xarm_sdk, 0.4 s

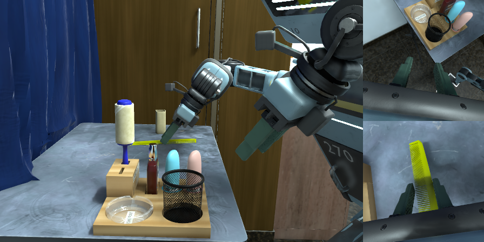R 497 -348 86, 55 -17 -82, -31 -95 -1, 36. L 479 173 224, 30 -51 -80, -86 -51 0, 42. Base. Camera 712 589 373, -26 -94 -24, -96 27 3
right.set_servo_cartesian([497.0, -347.6, 86.2, -179.1, -35.1, -18.4])
right.set_gripper_position(274)
left.set_servo_cartesian([479.5, 173.1, 224.3, -180.0, -36.5, -59.5])
left.set_gripper_position(322)
base.move(0.0, 0.0, 0.0)

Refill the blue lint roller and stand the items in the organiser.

right.set_servo_cartesian([486.4, -316.9, 150.1, -179.7, -27.2, -34.5])
right.set_gripper_position(257)
left.set_servo_cartesian([479.5, 172.8, 224.1, -180.0, -36.5, -59.5])
